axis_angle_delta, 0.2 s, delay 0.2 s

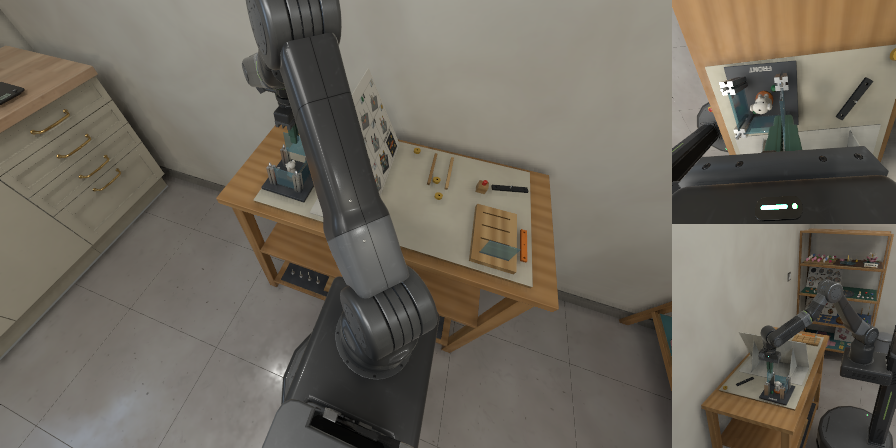R 527 403 156, 0 0 -100, 100 -2 0, 3. Base. Camera -101 28 728, 53 20 -82, 35 -94 0

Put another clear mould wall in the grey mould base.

position: 0.0 0.0 -2.4; gripper: 0.0
base: 0.0 0.0 0.0
